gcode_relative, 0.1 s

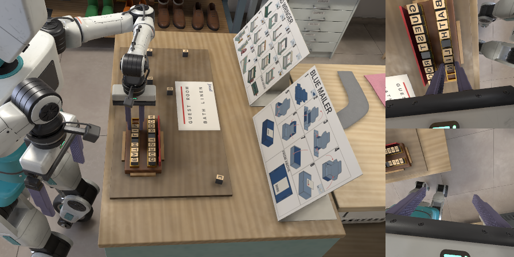R 328 -212 1177, 0 0 -100, 0 -100 0, 128. L 343 176 943, 0 -1 -100, -95 -33 0, 25. Base. Camera 639 -565 1893, -9 64 -76, 96 25 10

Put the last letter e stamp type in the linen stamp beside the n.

T2 G91 G1 X0.1 Y0.1 Z6.0
